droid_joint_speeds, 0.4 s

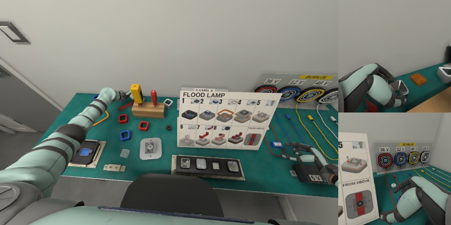R joints -35 37 35 121 84 -52 50, 304 -474 116, 45 53 -72, 76 -65 0, 34, tips 13 8 104, 13 71 106, 6 37 62. L joints 45 35 -26 47 112 -52 4, 630 239 32, -3 -70 -71, -100 4 0, 22, tips 12 -15 104, 12 -63 105, 5 -37 55. Torso joints 277. Base. Camera 116 5 596, 59 5 -81, 7 -100 -1

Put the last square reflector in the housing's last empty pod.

[0.00, 0.00, 0.00, 0.00, 0.00, 0.00, 0.00, 0.57, 0.000, 0.000, 0.000, 0.000, 0.000, 0.000, 0.000, 0.000, 0.000, -0.06, 0.53, -0.12, 0.75, 0.01, -0.10, 0.66, 0.91, 0.000, 0.000, 0.000, 0.000, 0.000, 0.000, 0.000, -0.003, -0.001, 0.001, 0.000, 0.000, 0.000]
